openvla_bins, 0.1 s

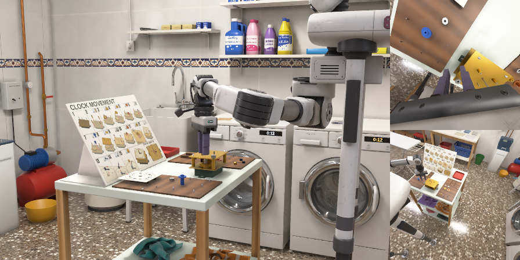R 29 70 1511, 0 99 16, -37 -15 92, 25. Base. Camera 403, 0 -99 -16

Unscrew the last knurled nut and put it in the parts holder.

134 127 131 128 163 134 58 128 128 128
